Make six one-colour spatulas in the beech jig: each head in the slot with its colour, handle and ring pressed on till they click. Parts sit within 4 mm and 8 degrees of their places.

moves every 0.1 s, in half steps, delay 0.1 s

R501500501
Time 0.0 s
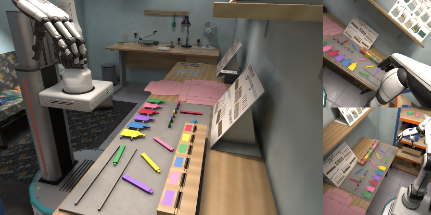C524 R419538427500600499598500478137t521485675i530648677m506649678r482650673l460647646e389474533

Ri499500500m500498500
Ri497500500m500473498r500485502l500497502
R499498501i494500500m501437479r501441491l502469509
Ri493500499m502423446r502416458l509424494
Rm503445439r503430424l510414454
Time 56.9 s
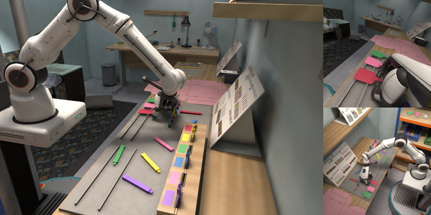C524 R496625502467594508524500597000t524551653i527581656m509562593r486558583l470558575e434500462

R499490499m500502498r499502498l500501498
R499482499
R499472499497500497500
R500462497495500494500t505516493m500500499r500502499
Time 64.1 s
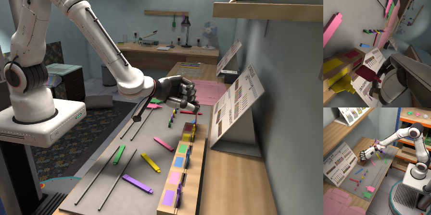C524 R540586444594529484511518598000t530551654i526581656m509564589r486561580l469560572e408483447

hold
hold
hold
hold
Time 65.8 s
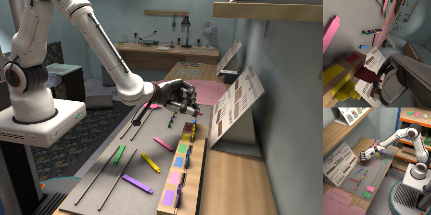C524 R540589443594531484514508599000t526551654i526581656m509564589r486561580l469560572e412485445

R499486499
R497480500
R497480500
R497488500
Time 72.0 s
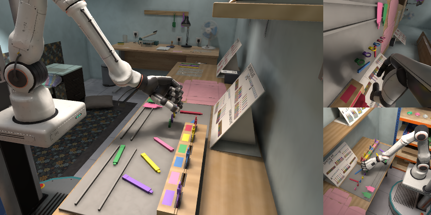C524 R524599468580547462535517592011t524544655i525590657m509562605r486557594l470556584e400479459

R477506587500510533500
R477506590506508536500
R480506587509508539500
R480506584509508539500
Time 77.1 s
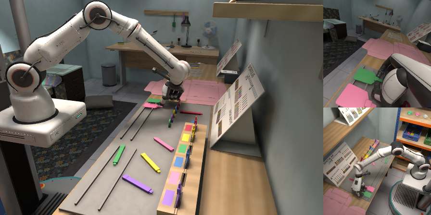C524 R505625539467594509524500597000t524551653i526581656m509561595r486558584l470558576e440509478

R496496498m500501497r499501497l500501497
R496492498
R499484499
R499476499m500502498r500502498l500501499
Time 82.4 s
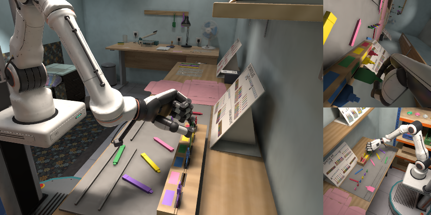C524 R531589407592535482521496598001t525551654i526581656m509564589r486561580l469560572e410488430

R497506500
R499504501
R499502501
hold
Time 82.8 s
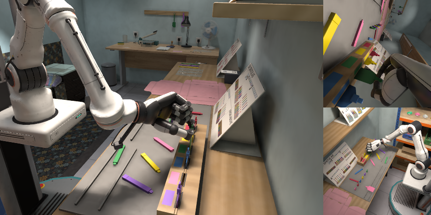C524 R531590407592535482521497598001t525551654i526581656m509564589r486561580l469560572e411489429

hold
hold
R497506500
R497516500
R500528500
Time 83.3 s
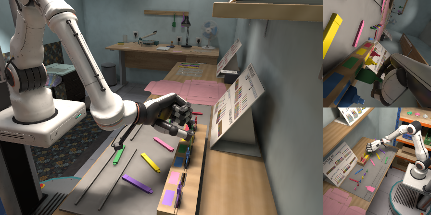C524 R531592407592535482521497598001t525551654i526581656m509564589r486561580l469560572e411490429

R500534500
R499534501
R496526501
R496514501
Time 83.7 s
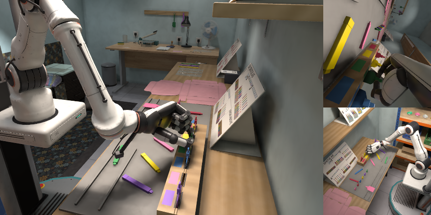C524 R531599407592535482521497598001t525551654i526581656m509564589r486561580l469560572e415493426

R497506500
hold
R499500501
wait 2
Rt502509497i502491496
Rt499500500i500499500
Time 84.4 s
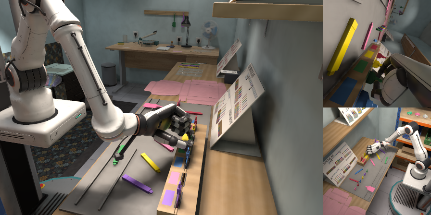C524 R531600407592535482521497598001t525551654i526581656m509564589r486561580l469560572e416494426

Rt500499500i500501500
Rt500499499i499501499
Rt501498499i500502499
Rt501498500
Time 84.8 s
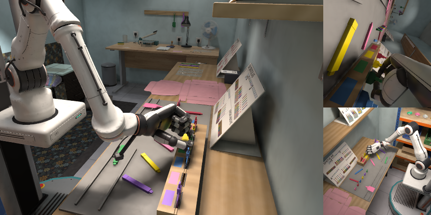C524 R531600407592535482521497598004t524548654i526583656m509564589r486561580l469560572e416494426

Rt500495500i499506500m500499506r500497504l501497503
Rt500494501m500499508r500496505l500498504
Rt500496501i499504501m500499508r500498508l501497508
Rt500500501m500500508r500499505l500500505
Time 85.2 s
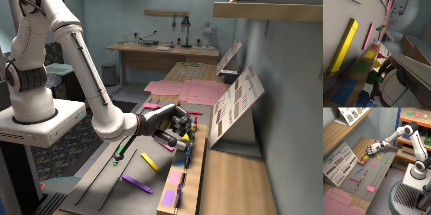C524 R531601407592535482521497598011t524544654i525588656m509563594r486558583l469557575e416494426

Rm500499507r500500504l501500503
Rm500500503r500500503l501500502
Rm499500503r500500503l501500502
Rm499500503r500500503l500500502
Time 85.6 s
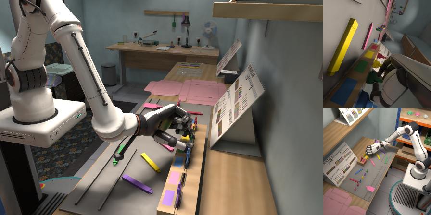C524 R531600407592535482521497598011t524544655i525590657m509562602r486557590l470557581e416494426

Rr500500503l500500502
R496496501r500500503
R493496501l501499502
R489492502
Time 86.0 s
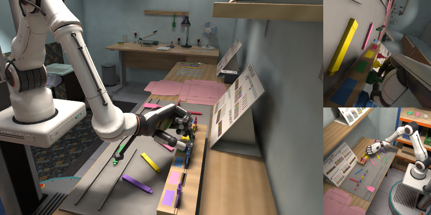C524 R531600407592535482521497598011t524544655i525590657m508562605r486557593l469557583e415494426

R481488504
R474484510503498503500
R465482521505498506500
R465482536511496509500
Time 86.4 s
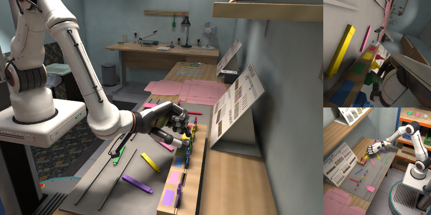C524 R527598409592536483520496598011t524544655i525590657m508562605r486557594l470556584e413491427

R464486553518492516500
R468492568523490525500
R474496584529488531500
R481502594530486535500
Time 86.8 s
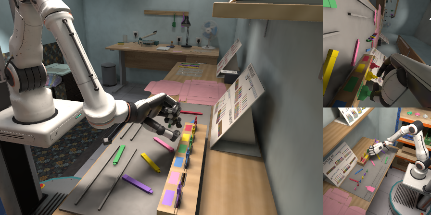C524 R518596422586551494516484597011t524544655i525590657m508562605r486557594l470556584e407486434

R484506600530486541500
R484506603527486543500
R485506604524484546500
R485506601520484545500
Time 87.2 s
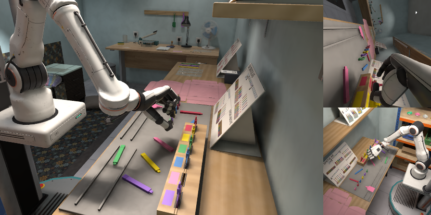C524 R514599445566574514515469594011t524544655i525590657m508562605r486557594l470556584e409485439

R485508604515486546500
R486508608511486547500
R488508607508486547500
R488510604503488544500
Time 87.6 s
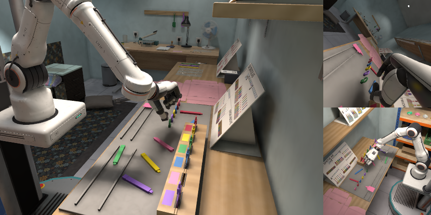C524 R509602469533590527517466592011t524544655i525590657m508562605r486557594l470556584e415487446

R486510608498490545500
R486508608494492544500
R486510608492494541500
R485512610489496538500
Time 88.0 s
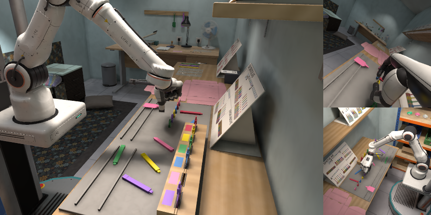C524 R505605493498597525521476595011t524544655i525590657m508562605r486557594l470556584e423491455

R485512604485496533500
R487516594485498528500
R489520579487502521500
R490522556490502515500
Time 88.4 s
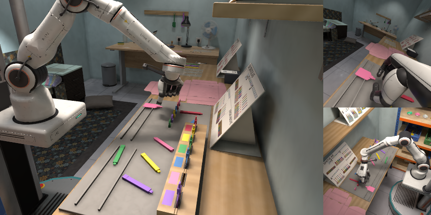C524 R501609512475596514522492597011t524544655i525590657m508562605r486557594l470556584e429495464

R492520538493502510500
R495516518497502503500
R497510506
R499506501
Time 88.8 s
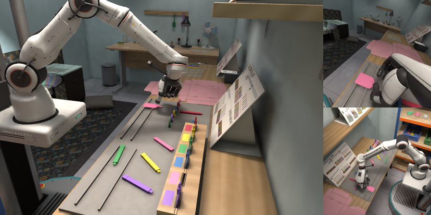C524 R499614521466594507524501597011t524544655i525590657m508562605r486557594l470556584e432499470

hold
hold
hold
R497498497500500500500
hold
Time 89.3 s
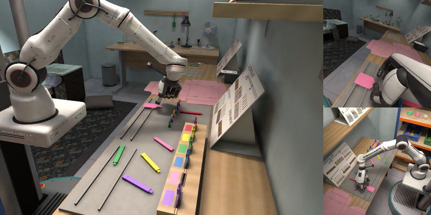C524 R499615522467594508524500597011t524544655i525590657m508562605r486557594l470556584e432499470

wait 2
R499504499
R499512496
R497522494
R497530494
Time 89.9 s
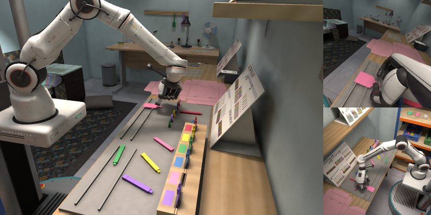C524 R499618521467594508524500597011t524544655i525590657m508562605r486557594l470556584e434500470

R497534497501500501500
R499530499
R499518499
R499506499
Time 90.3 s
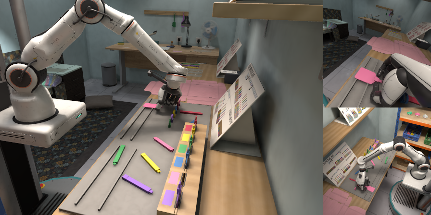C524 R499624521466594508524500597011t524544655i525590657m508562605r486557594l470556584e436503470

hold
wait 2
Rt500505500i501495500
hold
Ri501495500
